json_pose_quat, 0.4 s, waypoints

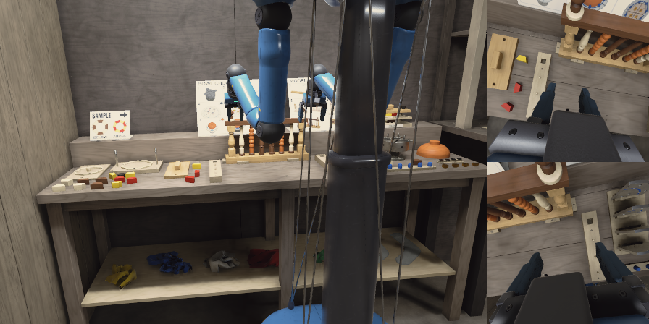R 487 -39 233, 34 0 -94, 0 -100 0, 94. L 449 320 259, 50 0 -86, 0 -100 0, 43. Base. Camera -1044 427 478, 96 -9 -27, -10 -99 -3
{"right": {"position": [0.487, -0.039, 0.233], "rotation": [0.001, -0.985, -0.002, -0.175], "gripper": 0.094}, "left": {"position": [0.449, 0.320, 0.259], "rotation": [0.000, 0.965, -0.001, 0.261], "gripper": 0.043}, "base": [0.000, 0.000, 0.000]}

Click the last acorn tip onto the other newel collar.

{"done": true}
